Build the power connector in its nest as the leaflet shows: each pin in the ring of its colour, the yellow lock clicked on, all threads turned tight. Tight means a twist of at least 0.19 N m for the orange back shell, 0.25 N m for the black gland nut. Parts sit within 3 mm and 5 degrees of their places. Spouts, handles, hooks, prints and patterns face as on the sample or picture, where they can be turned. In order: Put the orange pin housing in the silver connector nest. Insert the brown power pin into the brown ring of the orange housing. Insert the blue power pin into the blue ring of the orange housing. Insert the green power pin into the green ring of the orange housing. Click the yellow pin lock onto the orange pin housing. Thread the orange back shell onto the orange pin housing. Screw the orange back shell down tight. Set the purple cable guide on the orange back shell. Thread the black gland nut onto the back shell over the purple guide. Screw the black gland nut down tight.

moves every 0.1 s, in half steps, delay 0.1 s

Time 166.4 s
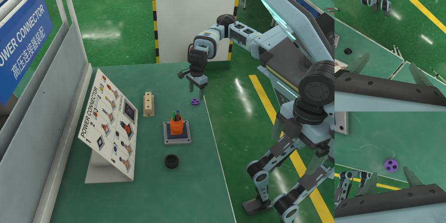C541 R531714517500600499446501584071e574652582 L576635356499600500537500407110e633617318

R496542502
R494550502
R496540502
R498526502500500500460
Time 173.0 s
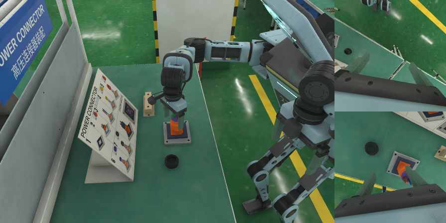C541 R502693438500600499429501571082e527650510 L576635356499600500537500407110e633617318

R484562415500414502500
R488570425500414500500
R488572441500418500500
R493558463498434502500
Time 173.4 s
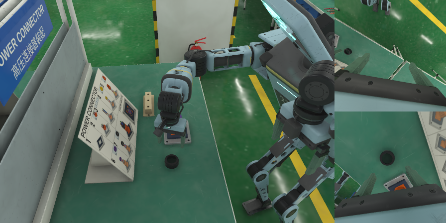C541 R499708422501600500401501516082e528655493 L576635355499600500537500407110e633617318

R495542484498456502500
R498524496500478500500
R500514500
hold
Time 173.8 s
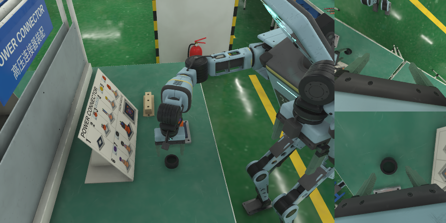C541 R499714420500600499400500495082e529658491 L576635356499600500537500407110e633617318

R500502500
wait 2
R500512500
R502524498
R504542498498500500500
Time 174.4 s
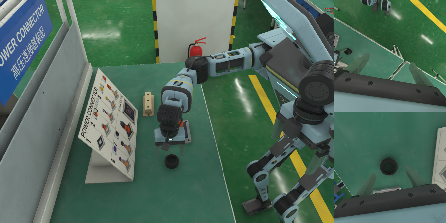C541 R499716420500600499400500495082e529660491 L576635356499600500537500407110e633617318

R506550498
R504544500
R502528498500500500468
R500512498
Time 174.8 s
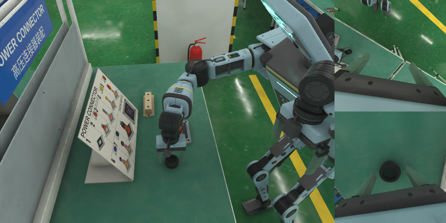C541 R500725419500600498400500495082e529664491 L576635356499600500537500407110e633617318

R500504500
hold
hold
R500502500
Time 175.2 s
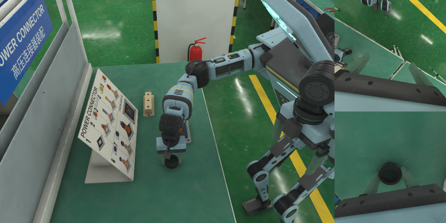C541 R500726419500600498400500495057e529664491 L576635356499600500537500407110e633617318

R500502500500500500493
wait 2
R498490504500480502500
R497476510500458502500
R490454525500432500500
R485438541502414500500
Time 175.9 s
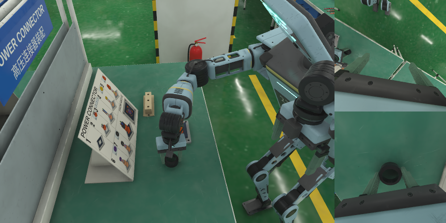C541 R499722421500600498403499474057e529662494 L576635355499600500537500407110e633617318

R484432553502408500500
R483430561500406500500
R487430565500404498500
R491432567502404498500
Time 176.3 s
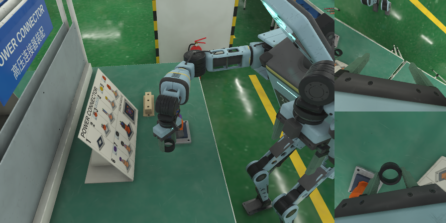C541 R495708433499600498442498419057e527654506 L576635356499600500537500407110e633617318

R497436570502404500500
R500438572502404500500
R507446569502404500500e509470563
R509456563500408500500
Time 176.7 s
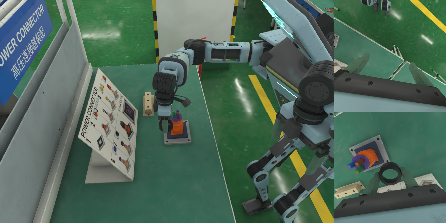C541 R495694448499600498509498400057e528648520 L576635356499600500537500407110e633617318

R509476545500428498500
R506496529502452498500
R503502510502476500500
hold
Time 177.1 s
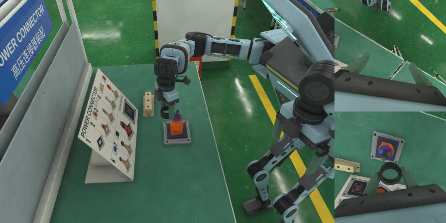C541 R496689456500600499553499415057e529647526 L576635356499600500538500407110e633617318

R500500500
hold
hold
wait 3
R515500509500494500500
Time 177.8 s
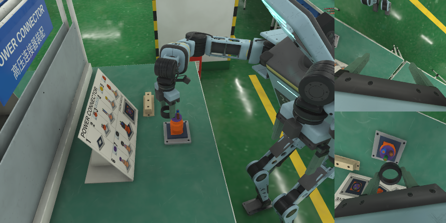C541 R496690456500600499554499416057e529647526 L576635356499600500537500407110e633617318

R533502521500488500500
R540502527500480500500
R538504525500474498500
R529506516500472498500
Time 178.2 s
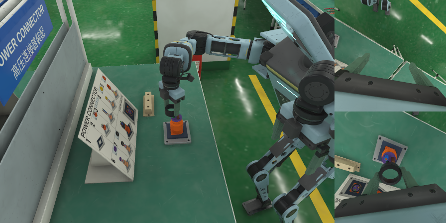C541 R503690461499600498563499423057e531648533 L576635356499600500537500407110e633617318

R515508509500472500500
R506520504500472500500
R502532502500472500500
R500536500500472500500
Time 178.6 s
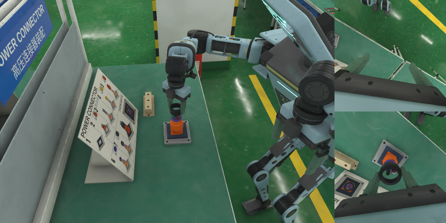C541 R506693462500600498578499438057e532650535 L576635356499600500537500407110e633617318

R500534500500474500500
R500530500500478500500
R500522500500484500500
R500518500500492500500
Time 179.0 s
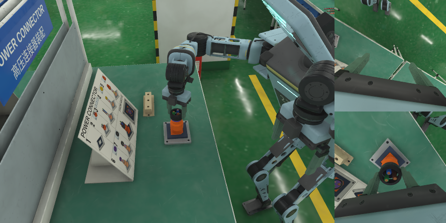C541 R506700463500600498588499453057e532653536 L576635356499600500537500407110e633617318

R500516500
R500514500
R500512500
R500508500
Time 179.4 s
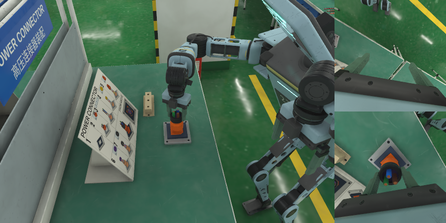C541 R506703463500600498589499454057e532654536 L576635356499600500537500407110e633617318

hold
hold
R500508500500546500504e500496502
R500508500500592500500
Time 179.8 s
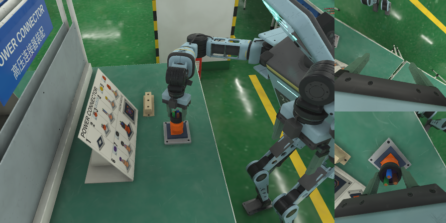C541 R506703463500600498583499444057e532653536 L576635356499600500537500407110e633617318

R500506500500612500500
R500506500500614500500
R500506498500614500500
R500506498500614500500e500498500
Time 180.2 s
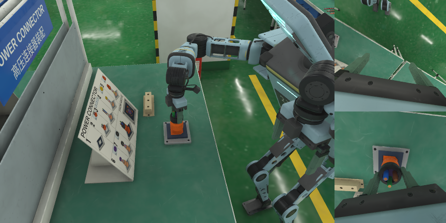C541 R506703462500600499515499401057e532654536 L576635356499600500537500407110e633617318

R500504498500614498500
R500504498500616498500
R500504498500616500500
R500504500500614500500
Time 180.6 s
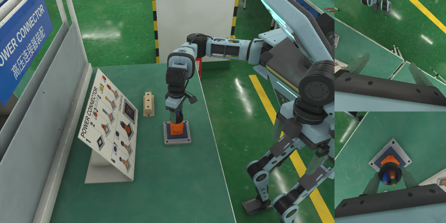C541 R506703462500600499437499422057e532654535 L576635356499600500537500407110e633617318

R498504500500616500500
R498504500500614500500e500498500
R498504500500614500500
R498504500498616500500
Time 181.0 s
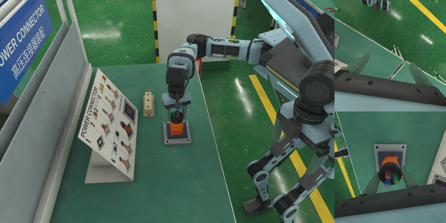C541 R506703462500600499400500495057e532654535 L576635356499600500537500407110e633617318

R498504500498614500500
R498504500500614500500
R498504500500614500500e500498500
R498504500500614500500
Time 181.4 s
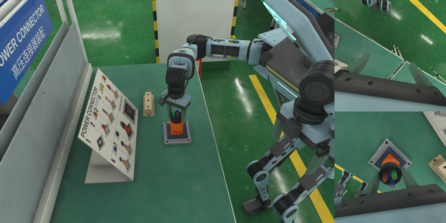C541 R505703462500600499429501570057e532654535 L576635356499600500537500407110e633617318

R500502500500614500500
R500502500498614500500
R500502500498616500500e500502500
R500502500498614500500
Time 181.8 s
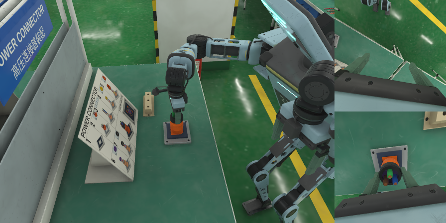C541 R505703462500600499505501600057e532655535 L576635356499600500537500407110e633617318

R500502500498612500500
R500504500498612500500e500500500
R500504500498614500500
R500502500498614500500
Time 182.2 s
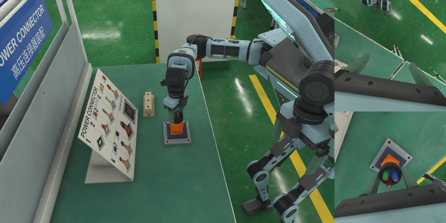C541 R506703463500600499577501563057e532655535 L576635356499600500537500407110e633617318

R500502500498614500500
R500504500500598500510
R500502498500520500508e500496500
R500502498498438500500
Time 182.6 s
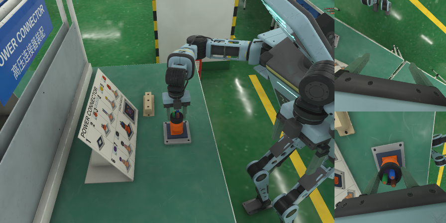C541 R506703463500600499599500512057e532655535 L576635356499600500537500407110e633617318

R500502498498396500500
R500502498500388502500
R500502500500388502500
R500500500500390500500e500494502
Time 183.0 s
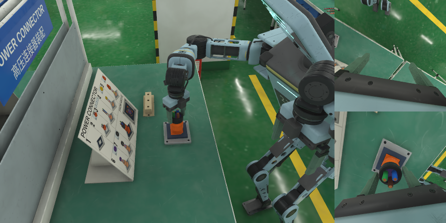C541 R506704462500600499561501579065e532656535 L576635355499600500537500407110e633617318

R500500500500390500500
R500498500500388500500
R500498500500388500500
R500500500500390500500
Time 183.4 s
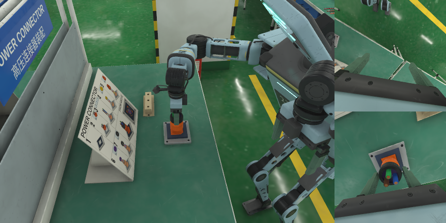C541 R506703462500600499484501599065e532655535 L576635356499600500538500407110e633617318

R500500500500390500500e500494500
R500500500500390500500
R500500500500390500500
R500502500500390500500
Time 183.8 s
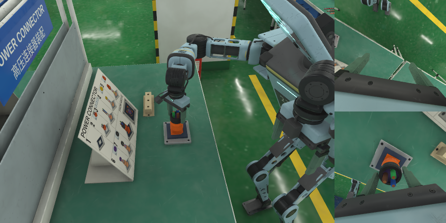C541 R506704462500600499417501556065e532655535 L576635356499600500537500407110e633617318

R500500500498388500500
R500500500498388500500e500496500
R500500500500390500500
R500500500500390502500
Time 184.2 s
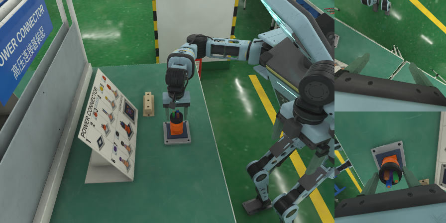C541 R506704462500600499403500477065e532654535 L576635356499600500537500407110e633617318

R500500500500390500500
R500500500500388500500e500496500
R500500500500388500500
R500500500500390500500
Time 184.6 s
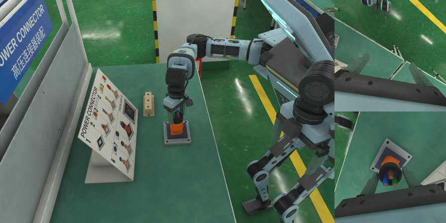C541 R506704462500600499450499414065e532654535 L576635356499600500537500407110e633617318

R500500500500390500500
R498500500500404500487e500494500
R500500500500478500500
R500500500500562500500
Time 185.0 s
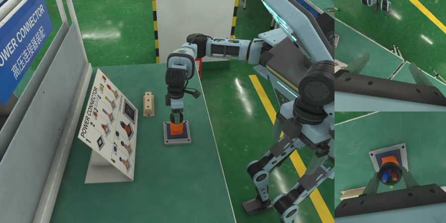C541 R506704462500600499502499400057e532654535 L576635356499600500537500407110e633617318

R500500500500604500500
R500500500500610500494
R500500500500612500500
R500500500500612500500e500496502
